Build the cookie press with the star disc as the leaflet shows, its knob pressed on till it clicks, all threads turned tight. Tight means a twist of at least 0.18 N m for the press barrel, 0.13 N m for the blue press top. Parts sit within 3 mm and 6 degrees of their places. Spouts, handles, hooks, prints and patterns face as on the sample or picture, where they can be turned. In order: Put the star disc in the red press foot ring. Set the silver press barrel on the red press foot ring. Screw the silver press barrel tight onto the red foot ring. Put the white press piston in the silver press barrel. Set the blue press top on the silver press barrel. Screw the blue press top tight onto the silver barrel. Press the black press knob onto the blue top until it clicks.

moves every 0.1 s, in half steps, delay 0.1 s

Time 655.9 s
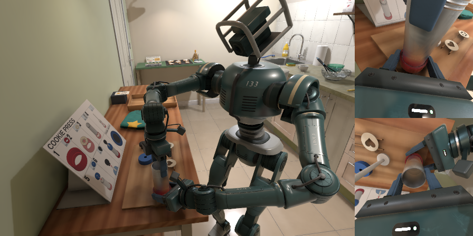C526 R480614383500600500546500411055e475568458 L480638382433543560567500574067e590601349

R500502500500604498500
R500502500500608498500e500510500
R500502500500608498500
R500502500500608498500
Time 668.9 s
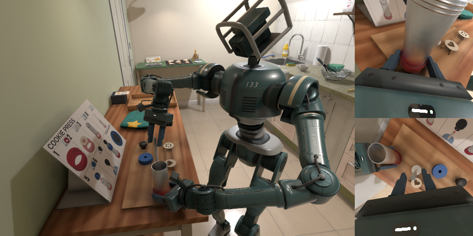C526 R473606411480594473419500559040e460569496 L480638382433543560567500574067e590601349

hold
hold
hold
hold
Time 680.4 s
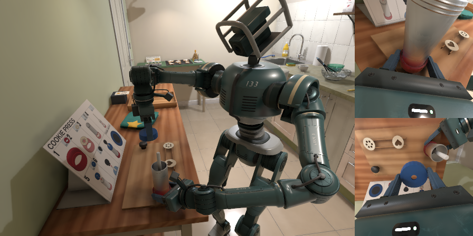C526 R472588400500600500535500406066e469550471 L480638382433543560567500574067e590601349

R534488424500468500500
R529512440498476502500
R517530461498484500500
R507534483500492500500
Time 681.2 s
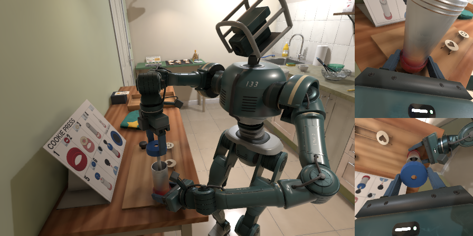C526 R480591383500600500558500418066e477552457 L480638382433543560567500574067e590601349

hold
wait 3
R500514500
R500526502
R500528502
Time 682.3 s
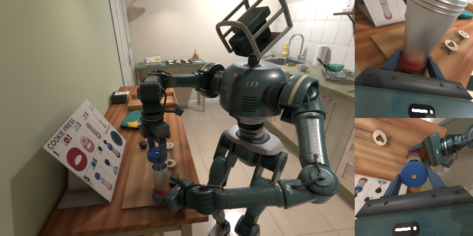C526 R480599383500600500557500418066e476555458 L480638382433543560567500574067e590601349

R500534500
R500538500
R500540500
R500532500
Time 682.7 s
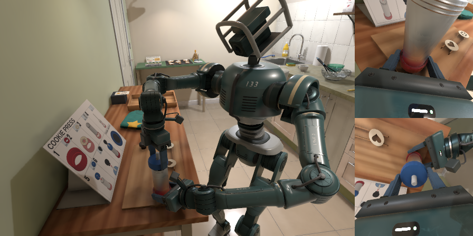C526 R480606383500600500557500418066e475559458 L480638382433543560567500574067e590601349

R500522500500502500500
R498516500500516500500
R498512500500536502500
R496514500502568500500
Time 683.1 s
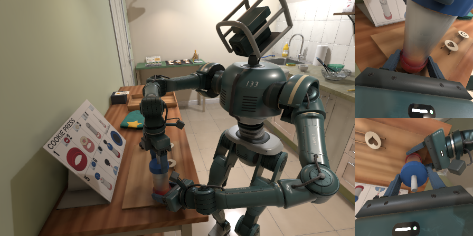C526 R480610383501600499550499413066e474561459 L480638382433543560567500574067e590601349

R496514500502594500500
R496514502502604500500
R496514502502608498500
R496514502502610498500
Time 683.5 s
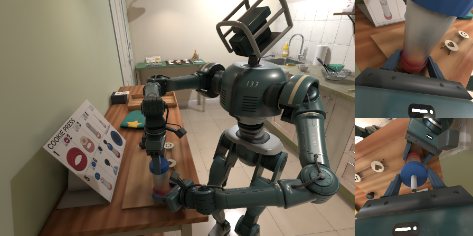C526 R480610383500600499483499401066e475561459 L480638382433543560567500575067e590601349

R496514504502610498500
R496514504502608498500
R498514504502608498500
R498514504502608498500
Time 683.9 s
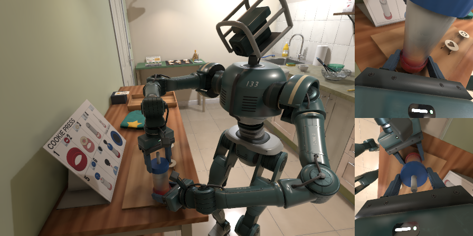C526 R480610383499600499411498455066e475560459 L480638382433543560567500575067e590601349

R498514504502608498500
R498514504502608496500
R500514504502610496500
R500514504502610496500
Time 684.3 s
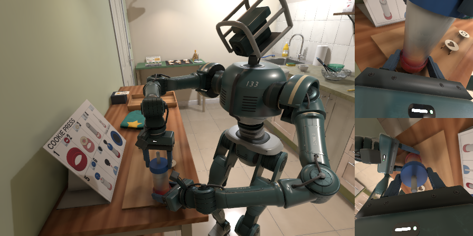C526 R480610383499600500403499525066e475560458 L480638382433543560567501574067e590601349

R500514502502608496500
R502514502500608496500
R502514502500608498500
R502514502500608498500
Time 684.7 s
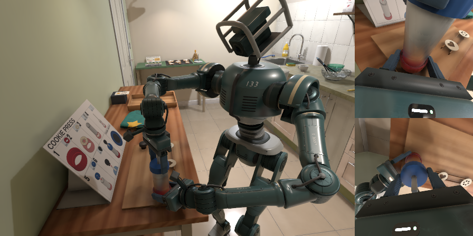C526 R480610383499600500452499588066e475560458 L480638382432543560567501574067e590601349

R502514500500608496500e498498506
R502514500500606498500e500496502
R502514500500602498500
R502510500500578498500
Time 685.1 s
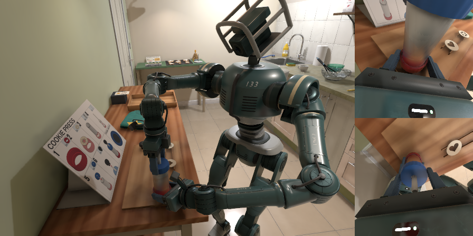C526 R480610383500600501532499595066e475558458 L480638382432542560567501574067e590601349

R502508500498550498500
R502506500498524500500
hold
R500506498500502500500
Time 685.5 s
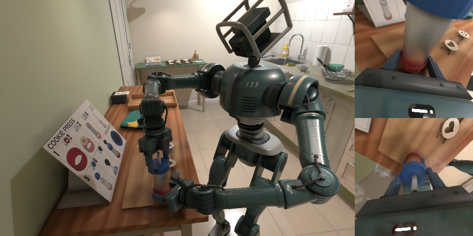C526 R480610384500600501560499580066e475558458 L480638382432542560567501574067e590601349

hold
hold
R500500500500500500500
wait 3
R500500500500500500512
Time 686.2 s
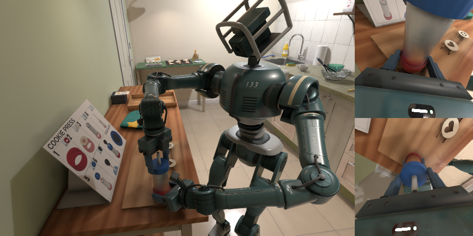C526 R480610383501600501561499580066e475558458 L480638382433542560567500574067e590601349

hold
hold
hold
R500500500500496500500
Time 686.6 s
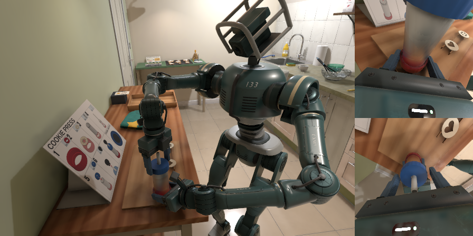C526 R480610383501600501561499580078e475558458 L480638382433543560567500574067e590601349

R500502500498464500500
R502506500498422500500
R502504500500400502500
R500502500500396502500
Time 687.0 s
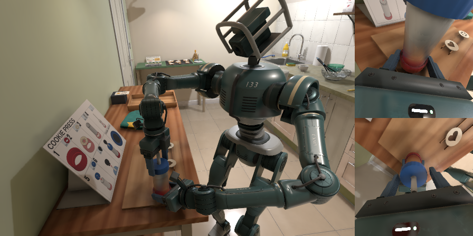C526 R480611384501600500535499594078e475558459 L480638382433543560567500574067e590601349

R500502500498396500500
R500500500498398500500
R500500500500396502500
R500500498500394502500
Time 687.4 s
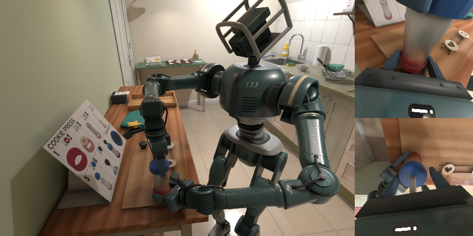C526 R480611384500600500457500590078e475559459 L480638382433543560567500574067e590601349

R500500498500396500500
R498500500500396500500
R500500500498396500500
R500500500498396500500
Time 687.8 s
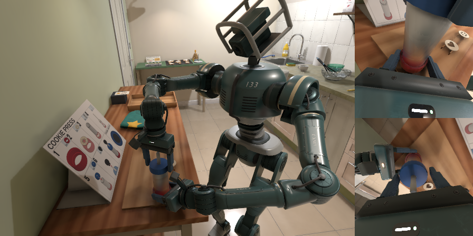C526 R480611383500600501405499532078e475560458 L480638382433542560567500574067e590601349

R500500500500398502500
R500500500500396502500
R500500500500396500500
R500500502500396500500
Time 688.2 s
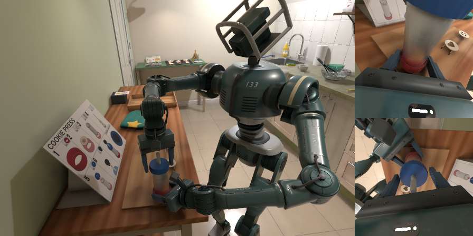C526 R480611383499600500411499454078e475561458 L480638382433542560567500574067e590601349

R500500500498396502500
R500500500498398502500
R500500500500396500500
R500500500500394500500
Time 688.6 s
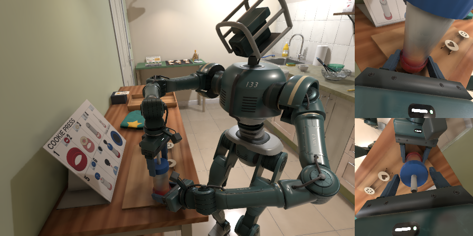C526 R480611383499600499470499405078e474562459 L480638382433542560567500574067e590601349

R500500500500394502500
R500500500500398502500
R500500500500432500500
R500500500500476500500
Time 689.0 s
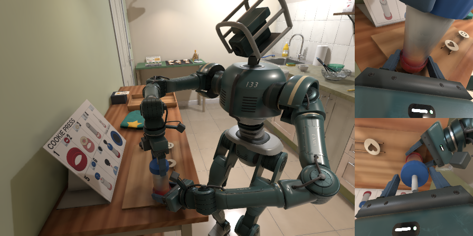C526 R480611383500600499548500412078e474562459 L480638382433542560567500574067e590601349

hold
R500500500500500500500
hold
R500500500500500500460
R500500500500500500460
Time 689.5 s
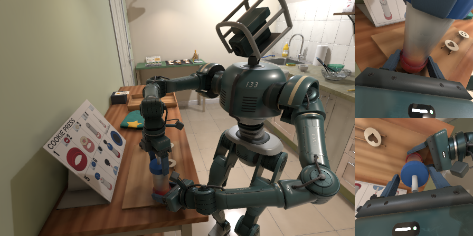C526 R480611383500600500557499418078e474562459 L480638382433542560567500574067e590601349

R500500500500500500460
R500500500500500500460
R500500500500502500490
R500500500500514500490
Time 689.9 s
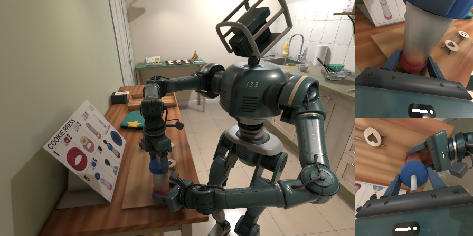C526 R480611383500600499557499418066e474562459 L479638382433543560567500574067e590601349

R500500500500530500490
R498500500500560500500
R498500500500588500500
R498502500502602500500
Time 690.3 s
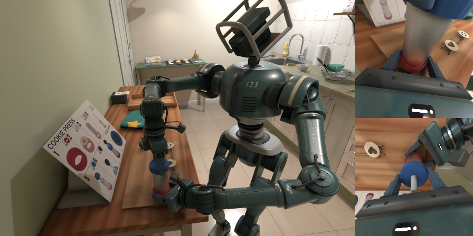C526 R480611383500600499526499403066e474562459 L479638382433543560567500574067e590601349

R500502500502606500500
R500502502500608500500
R498500502500608500500
R498502502502608498500
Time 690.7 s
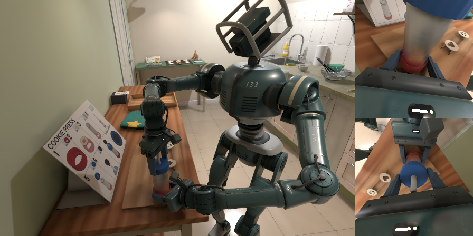C526 R480611383499600499447499415066e474562459 L480638382433543560567500574067e590601349

R500502500502606498500
R500502502502606500500
R500502502502606500500
R500502502502608498500
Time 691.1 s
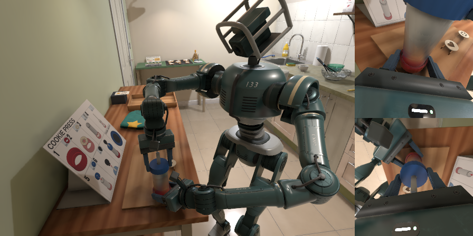C526 R480611383499600500402499480066e475562459 L479638382433543560567500574067e590601349

R500502502502608498500e502490500
R500502502502608498500
R500502502502606498500
R500502502502608498500
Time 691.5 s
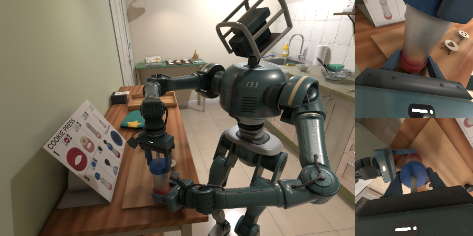C526 R480611383500600500419500559066e475560459 L479638382433543560567500574067e590601349

R500502500502608498500
R502502500502608498500
R502502500502606498500
R502502502500606498500
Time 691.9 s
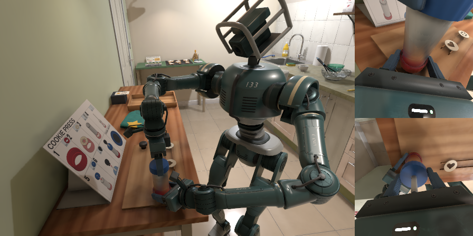C526 R480611383500600500488500599066e475559458 L479638382433543560567500574067e590601349

R500502502500604498500
R500502500500584498500
R500502500502556498500
R500502500502528500500
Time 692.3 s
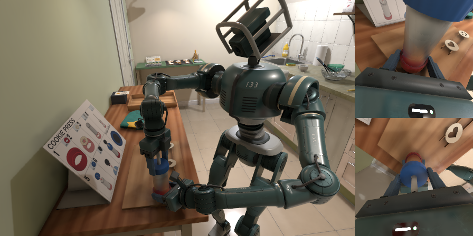C526 R480611383500600500554500584066e475559459 L480638382433543560567500574067e590601349

R500502500500510500500
hold
hold
R500502500500498500512
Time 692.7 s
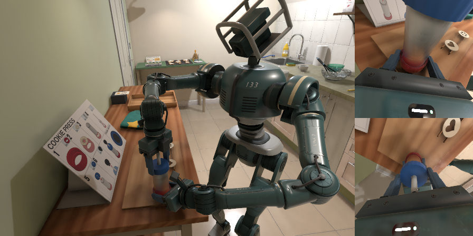C526 R480611383500600500561500579066e475558458 L480638382433543560567500574067e590601349

hold
R500500500
hold
R500498500500484500500
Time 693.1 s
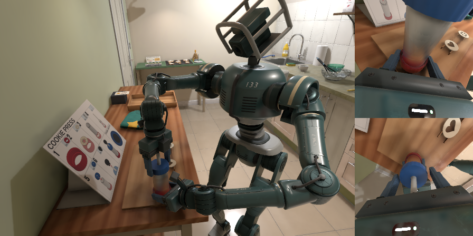C526 R480611383500600500560500580078e475559459 L480638382433542560567500574067e590601349

R500500500500444500500
R500500500500410500500
R500500500500398500500
R500500500500394500500
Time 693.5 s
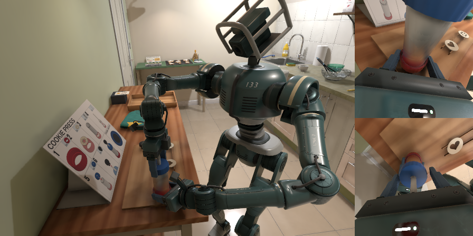C526 R480611383500600501516499599078e475559458 L480638382433542560567500574067e590601349

R500500500498394502500
R500500498498396502500
R500500500500396500500
R500500500500396500500
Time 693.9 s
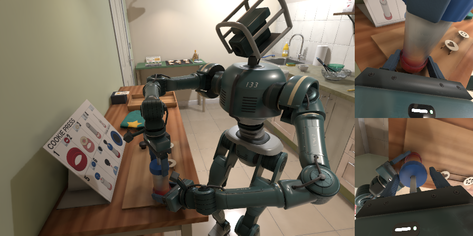C526 R480611383500600501440499580078e475560458 L480638382433542560567500574067e590601349

R500500500498394502500
R500500500498396502500
R500500500500396500500
R500500500500396500500
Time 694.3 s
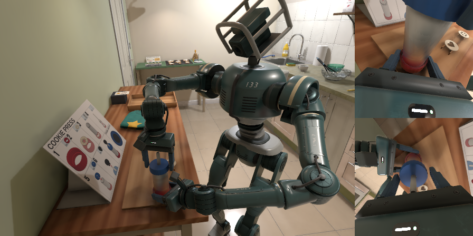C526 R480611383499600500401499512078e475561459 L480638382433542560567500574067e590601349

R500500500500396502500
R498500500500396502500
R500500500500396500500
R500500500500396500500
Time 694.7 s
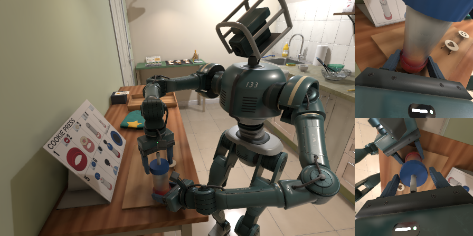C526 R480611383499600500422499438078e475562459 L480638382433542560567500574067e590601349

R500500500500396500500
R500500500500396500500
R500500500498396502500
R500500500498396502500
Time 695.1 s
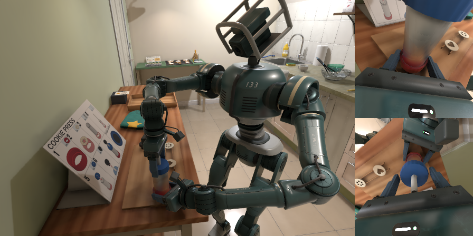C526 R480611383500600500490500400078e475562459 L480638382433542560567500574067e590601349

R500500500500396500500
R500500498500414500500
R500500498500454500500
R500500500500486500500
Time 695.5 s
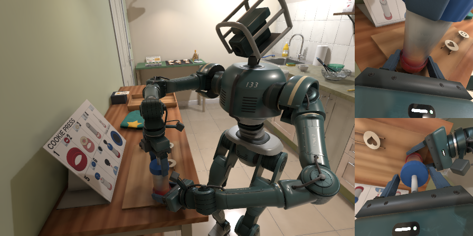C526 R480611383501600499556499417078e474563459 L480638382433542560567500574067e590601349

hold
hold
R500500500500500500460
R500500500500500500460
R500500500500502500460
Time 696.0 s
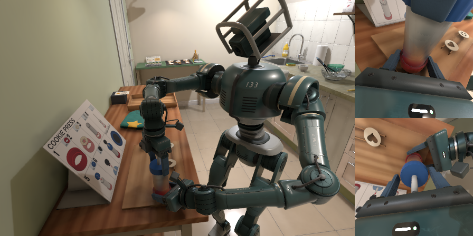C526 R480611383501600499558499418073e474563459 L480638382433542560567500574067e590601349

R500500502500502500490
R500500502500506500490
R500502500500520500490
R500502500502544500500
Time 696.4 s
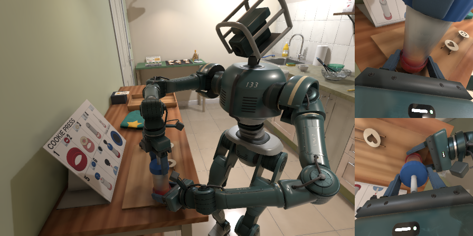C526 R480611383501600499556499417067e474563459 L480638382433543560567500574067e590601349

R500502500502572500500
R498502500502592500500
R498502502500602500500
R498502502500602500500
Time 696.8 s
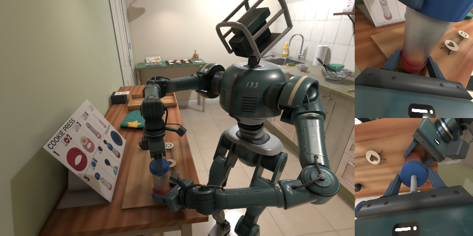C526 R480611383500600499508499400067e474563459 L480638382433542561567500574067e590601349

R500502502502602500500
R500502500502602498500
R500502502502602498500
R500502502502604498500
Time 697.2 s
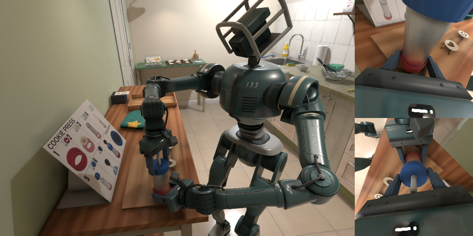C526 R480611383500600499435499424067e474562459 L480638382433542560567500574067e590601349

R500502502502604498500
R500502502502602498500
R500502502502602498500e502490496
R500502500502602498500
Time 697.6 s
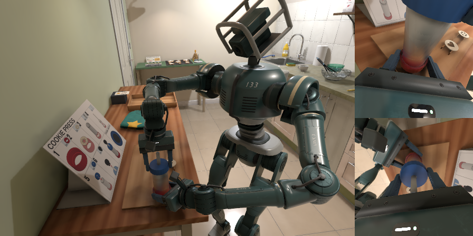C526 R480611383499600499400499492067e474562459 L480638382433543560567500574067e590601349

R500502500502602498500
R500502502502602498500
R500502502500604498500
R500502502500604498500
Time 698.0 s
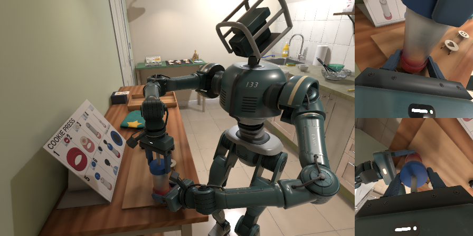C526 R480612383499600500424499565067e475560458 L480638382433543560567500574067e590601349

R500502500502602498500
R500502500502590498500
R500502500500568498500
R500502500500542498500
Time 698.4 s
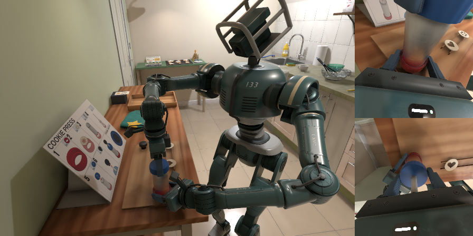C526 R480612383500600501495499600067e475560458 L480638382433543561567500574067e590601349

R500502500500518500500
hold
hold
R500502500500502498513
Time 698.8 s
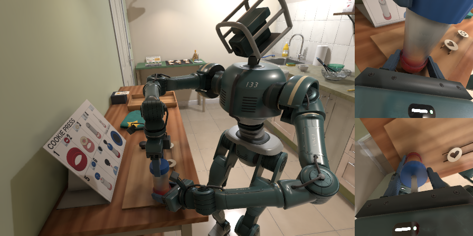C526 R480612383500600501507499600067e475560458 L480638382433543561568500574067e590601349

hold
hold
hold
R500498500
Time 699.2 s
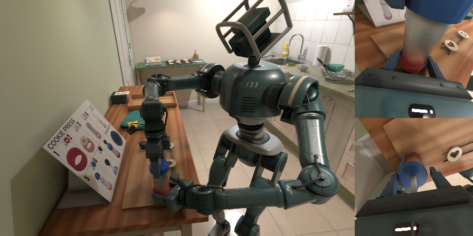C526 R480612383500600501507499600080e475560458 L480638382433542561567500574067e590601349

R500482500
R500462500
R500436500
R500418500
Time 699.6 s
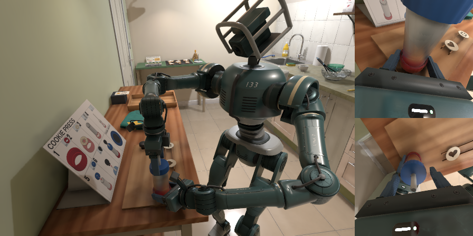C526 R480608383501600501508499600080e475558458 L480638382433542560567500574067e590601349

R498418506500500502500
R495432516500498502500
R487456541498494504500
R479482571498490506500
